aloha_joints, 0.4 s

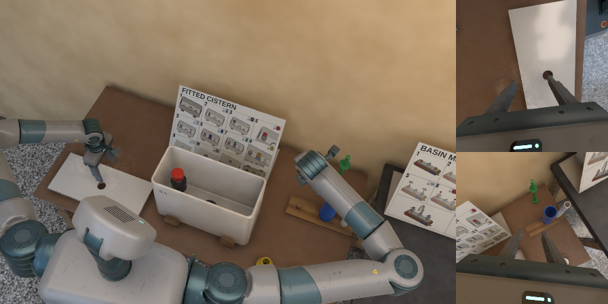R joints 76 74 -74 126 -113 88 99, 546 -437 313, 36 -14 -92, -71 -69 -17, 53. L joints 79 49 -110 102 -104 64 -42, 558 311 69, 0 0 -100, -99 16 0, 85. Torso joints 756. Base. Camera -211 -263 1643, 52 7 -85, 20 -98 4
[1.380, 0.863, -1.921, 1.779, -1.819, 1.116, -0.732, 0.66, 1.335, 1.290, -1.285, 2.203, -1.968, 1.540, 1.721, 0.41, 0.756, 0.000, 0.000, 0.000]

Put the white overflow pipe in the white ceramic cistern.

[1.377, 0.860, -1.922, 1.774, -1.820, 1.114, -0.733, 0.66, 1.302, 1.340, -1.320, 1.984, -2.013, 1.547, 1.799, 0.41, 0.758, 0.000, 0.000, 0.000]
